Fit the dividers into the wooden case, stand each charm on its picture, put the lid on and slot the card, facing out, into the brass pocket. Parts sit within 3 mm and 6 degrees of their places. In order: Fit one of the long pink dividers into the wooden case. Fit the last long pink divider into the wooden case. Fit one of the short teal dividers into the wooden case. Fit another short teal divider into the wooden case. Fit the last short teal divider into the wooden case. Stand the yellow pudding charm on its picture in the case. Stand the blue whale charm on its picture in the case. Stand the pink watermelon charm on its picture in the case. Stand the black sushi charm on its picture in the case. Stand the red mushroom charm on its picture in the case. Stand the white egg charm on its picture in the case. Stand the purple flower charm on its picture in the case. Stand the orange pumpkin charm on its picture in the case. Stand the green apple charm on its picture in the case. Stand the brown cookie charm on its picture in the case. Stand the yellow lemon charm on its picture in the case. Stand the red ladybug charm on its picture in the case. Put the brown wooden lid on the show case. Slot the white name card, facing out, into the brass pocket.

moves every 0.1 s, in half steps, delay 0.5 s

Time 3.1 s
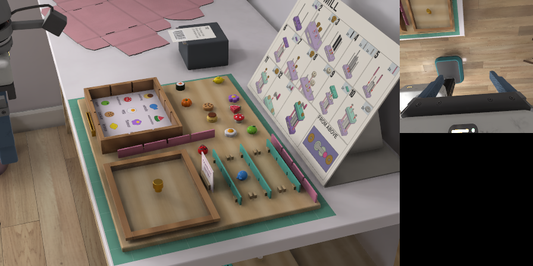C534 R432615427501600499532499405110e352531469

hold
B504500500
B513500500
B525500500
B534500500
B539500500
B539500500
B535500499
B526500499
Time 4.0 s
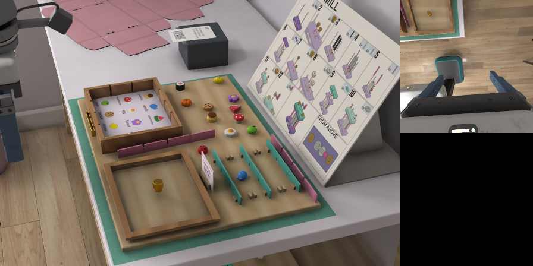C534 R435614429501600499532499405110e355531470

B514500499
hold
hold
hold
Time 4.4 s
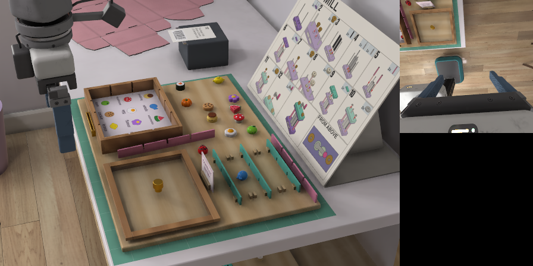C534 R449615433501600499532499405110e370531475

hold
hold
R502504506500500500460 B500500500
R508510518500500500460
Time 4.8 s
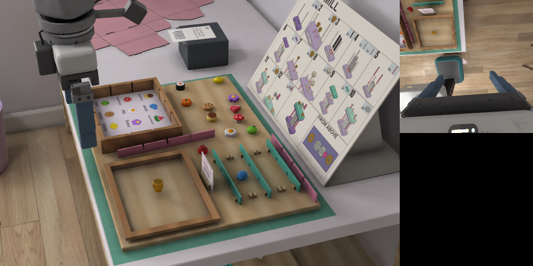C534 R456615435501600499532499405110e376531477

R517524542500500500460
R525538566500500500460
R533550586500498500460
R539556594500498500460
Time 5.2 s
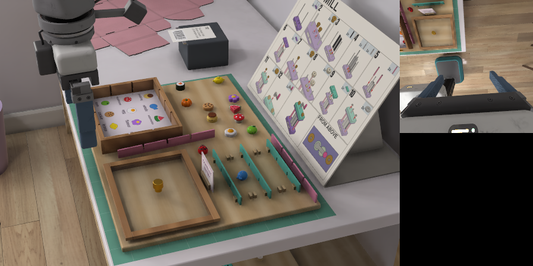C534 R456615436501600499532499405110e376531477

R539558599500500500460
R539560599502500500460
R539558599502500500460
R541558599500500500464
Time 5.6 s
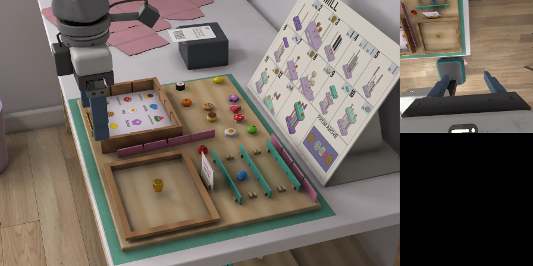C534 R459620444501600499532499405084e378531478

R539558601500498500500
R539558598
R541558599
R541558599
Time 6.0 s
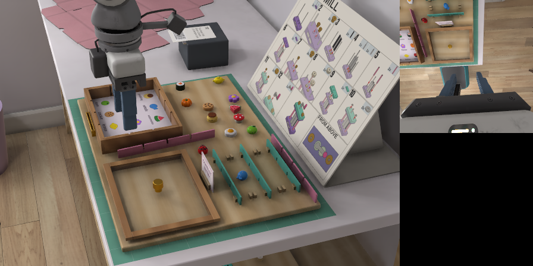C534 R468634468500600499533499406043e386533481

R539558598
R539558598
R541558599
R541558599502498500500
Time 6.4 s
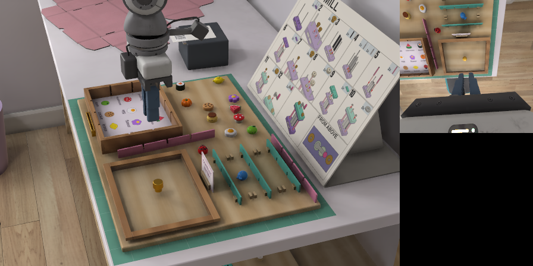C534 R475645487500600499533499406012e397537486

R537554592
R533548582
R523534558
R514520534
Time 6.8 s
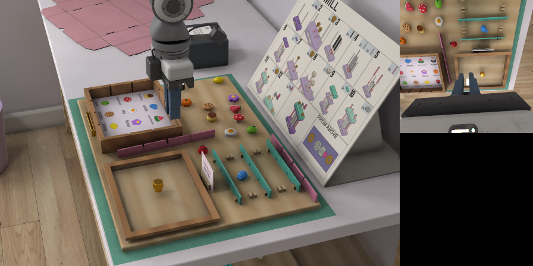C534 R485659511500600499533499406012e411544495

R506512514
R502508504
R502506500
R500502498
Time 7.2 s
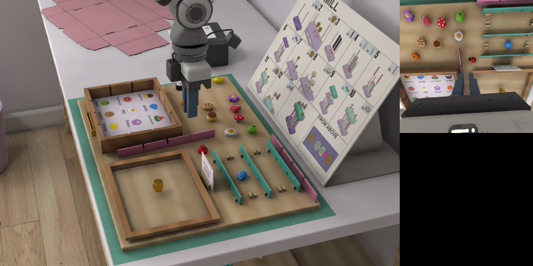C534 R492670530499600500534500406012e422554506

hold
hold
hold
R498518502
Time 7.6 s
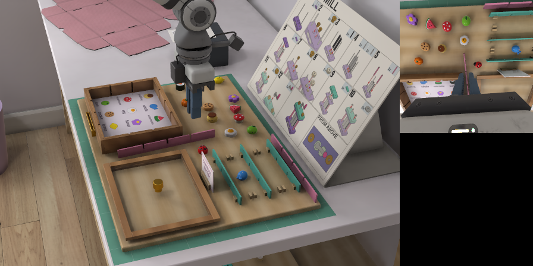C534 R494673533500600500534500406012e425557509

R498536504
R498546504
R498546502
R498544500
R500538500
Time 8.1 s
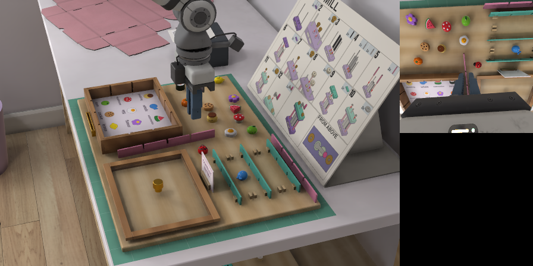C534 R494673533500600500534500406012e425557509

R500524498
R500510498
R500504500
hold
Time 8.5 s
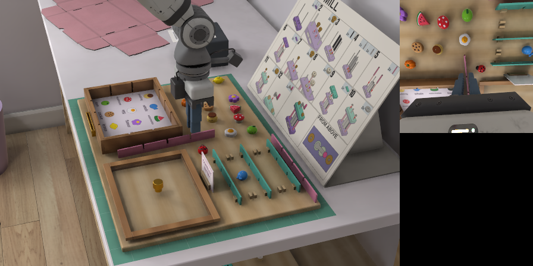C534 R493682533500600500534500406012e429561510

hold
R500498500500500500489
hold
hold
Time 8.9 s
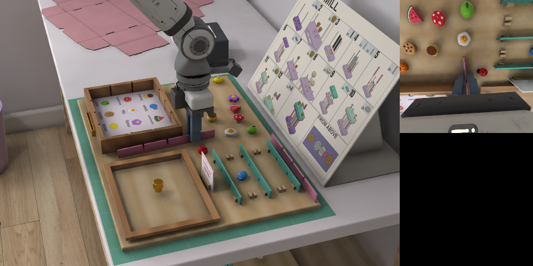C534 R493688533500600500534500406012e431564511

hold
hold
hold
R498484500
R498464500500498500500
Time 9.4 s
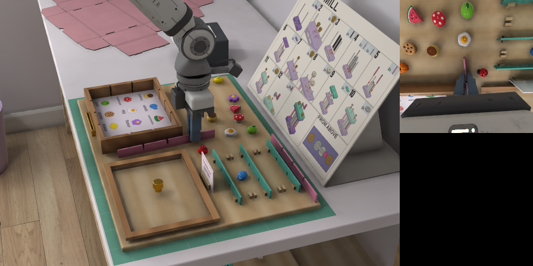C534 R493688533500600500534500406003e431564511

R494440506500492498500
R488428516500482498500
R468444538500458500500
R449472559500434500500
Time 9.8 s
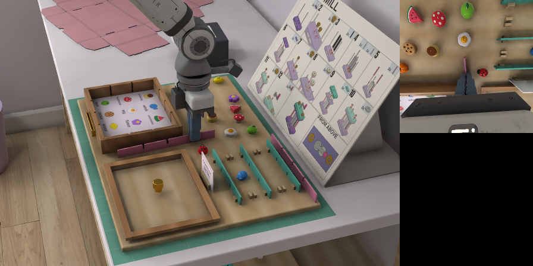C534 R493688533500600500534500406002e431564511

R437492577502416498500
R429498587504404498500
R425500589504400500500
R427500587504400500500
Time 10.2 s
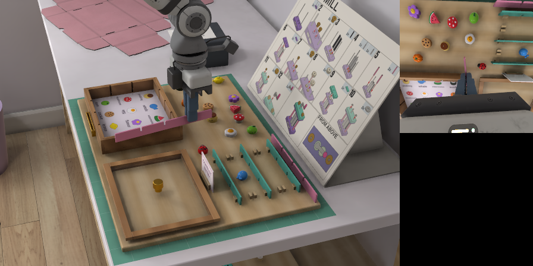C534 R491675536501600500544500410002e425558510

R429500583504406500500
R435498575504416502500
R455498553504440502500
R476502530502464502500
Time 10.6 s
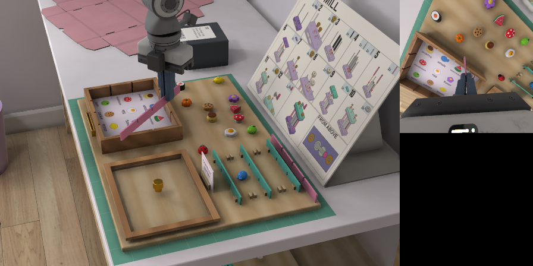C534 R479673550502600502585500447002e417553517

R490506512502484500500
R496510504
R498510500
R500508498
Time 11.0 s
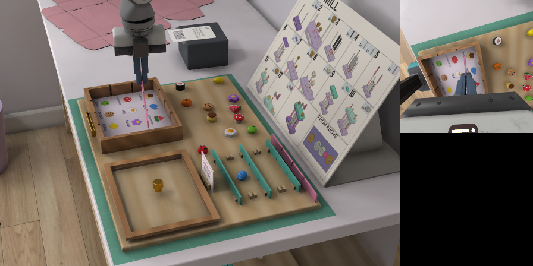C534 R462673570499600504598500520002e410552525

hold
R500502500
hold
hold
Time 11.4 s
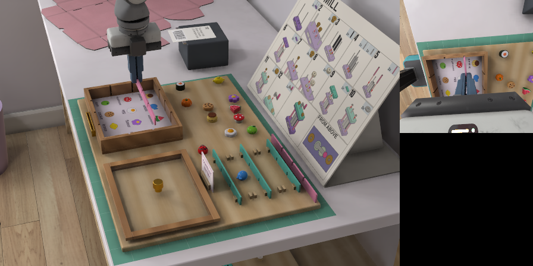C534 R460675572499600505595500531002e409552527

hold
R500502500500500500504
R500508500502500500500
R500510502
R498508500502500500500
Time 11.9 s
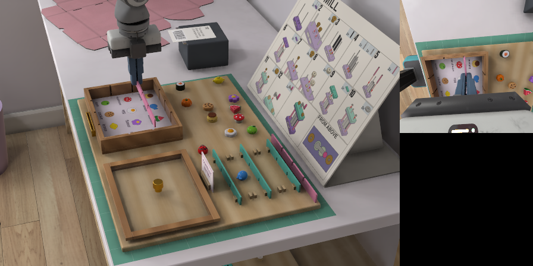C534 R460676572499600505595500530002e409553527

R496506500
R496504500502502500500
R496502500
R496500500502502502500
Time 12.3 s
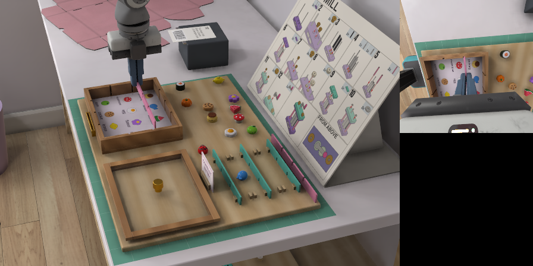C534 R460676572499600506595500530003e410553527

R494500498502502502500
R496502498502502500500
R498504498
R500506498498500500500
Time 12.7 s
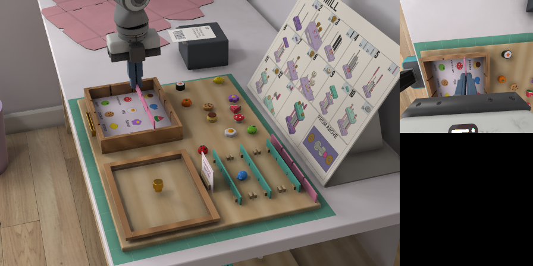C534 R460678572499600506595499530003e410553528

R502508498496498500500
R504506498494498498500
R504504498
R504504500496500498500
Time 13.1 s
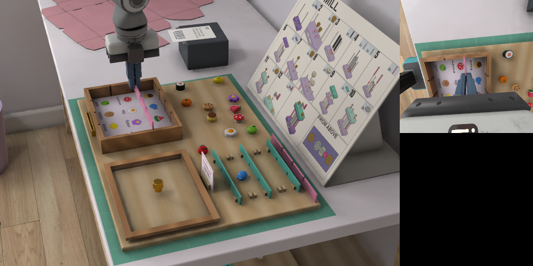C534 R459678572499600507596499529003e410553527

R506504500496502498500
R508504502
R508504502498504500500
hold
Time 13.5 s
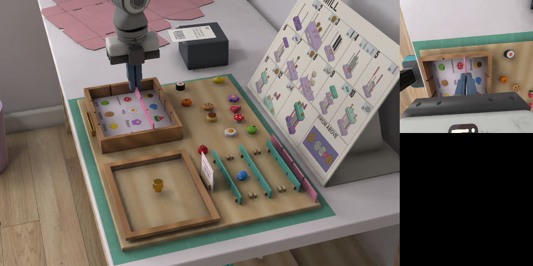C534 R459679572499600504595499530003e410554528

hold
R502500498500500498500
R498502498
R496502498500498498500
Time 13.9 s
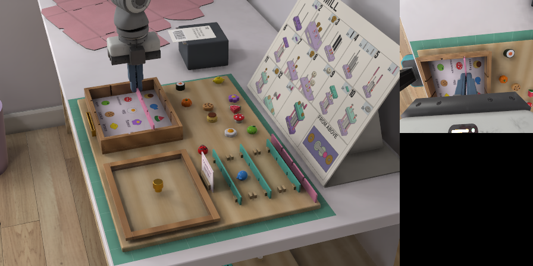C534 R460680572500600502596500529003e411555529

R494502496500496500500
R494502498
R498506500498500500500
R500506502
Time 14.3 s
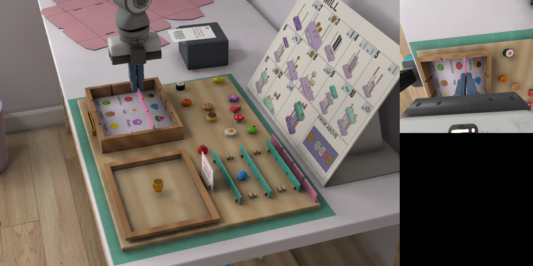C534 R460680572500600502596500528003e411555529

R500504502498500500500
hold
hold
R498498500500500500490
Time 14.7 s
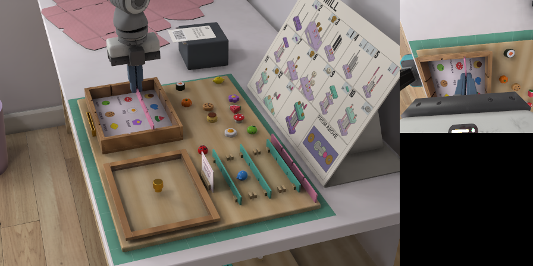C534 R460681572501600502595499530003e411555529

R500502500
R500508500
R500512500
R500512500
R500510500
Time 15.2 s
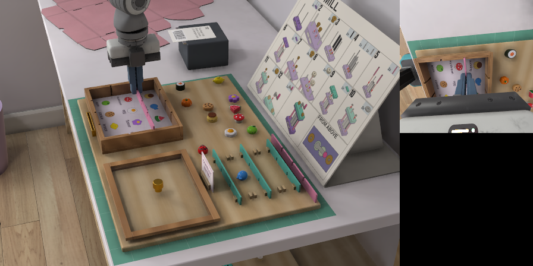C534 R460682572501600501596499529003e411556530

R500510502
R500512500
R500512500
R498510500
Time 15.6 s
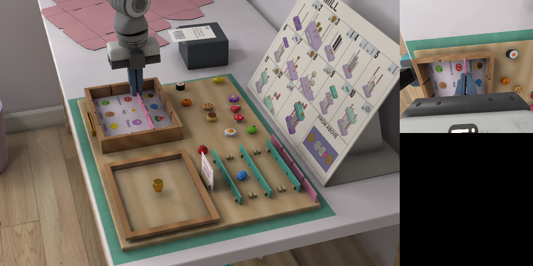C534 R460683572501600501596499529002e412556531

R498506500
R498506500500500500510
hold
hold
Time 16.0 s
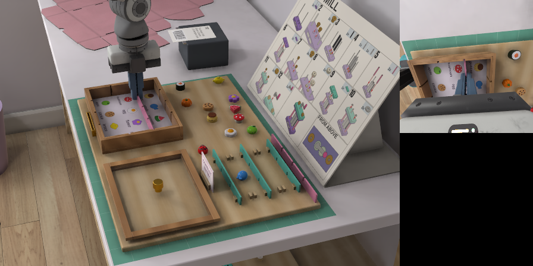C534 R460686572501600501596499529002e413558532

hold
hold
hold
hold
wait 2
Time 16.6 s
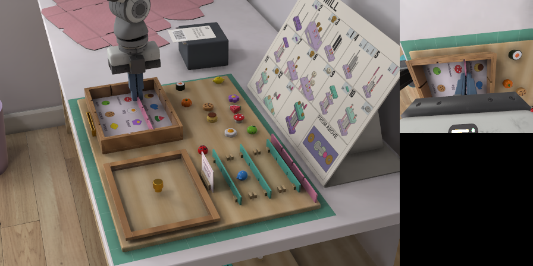C534 R460686572501600501596499529002e413558532

R502484500
R500468500
R500458500
R504460496
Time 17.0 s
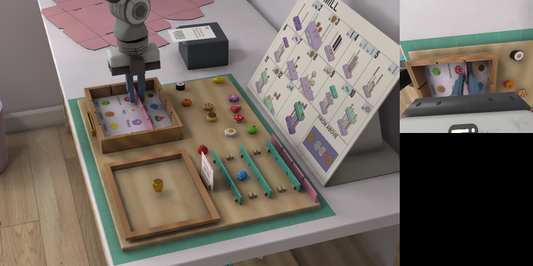C534 R459687572501600500596499529012e413558532

R522474484
R542490467500500502503
R567500447
R587500431
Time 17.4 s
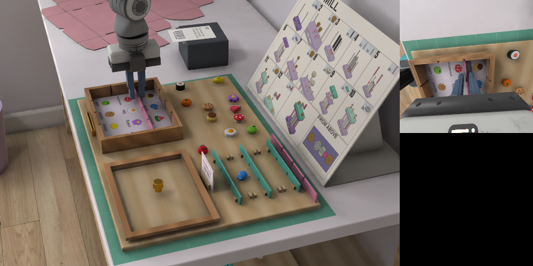C534 R460684572501600501596499529012e412557531

R597500423500500500495
R601500421
R601502419
R601500419
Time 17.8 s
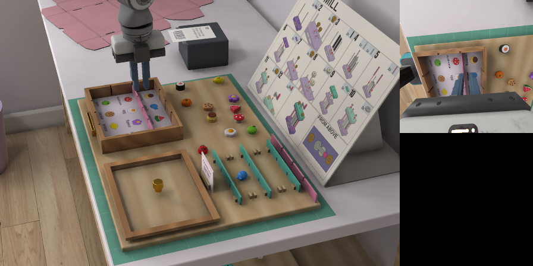C534 R464678569500600501596499529012e412555527

R601500421
R601500421
R599500421
R599500421
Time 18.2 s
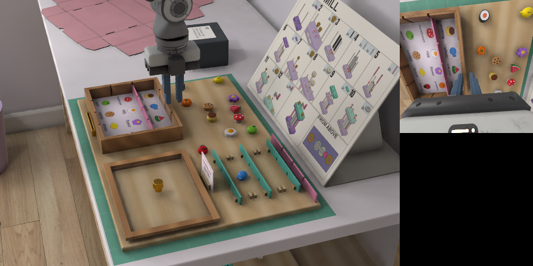C534 R485678553500600501596500529011e423559519

R599500421
R599500423
R595500427
R585502433
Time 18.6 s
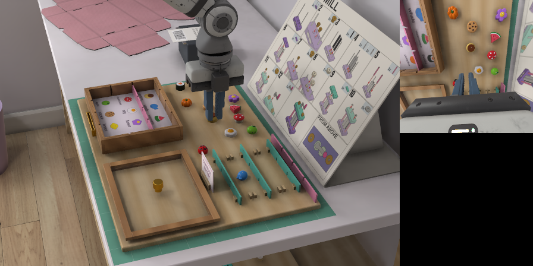C534 R507678536500600501596500529010e434568511

R561508453
R534514472
R514512490
R504508498
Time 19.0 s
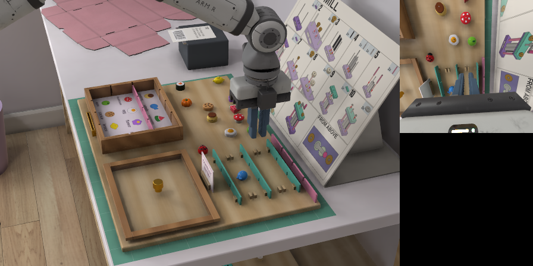C534 R529678519500600500596500529010e446582502

R502504500
hold
R500502500
hold
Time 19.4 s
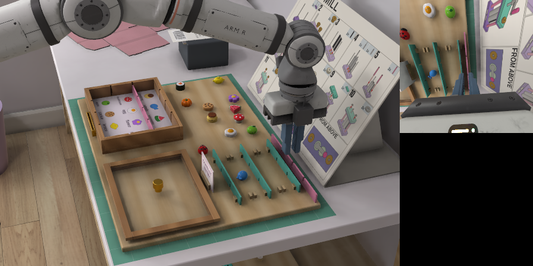C534 R542680508500600500596500529010e453597497

hold
hold
R502510498
R504520496
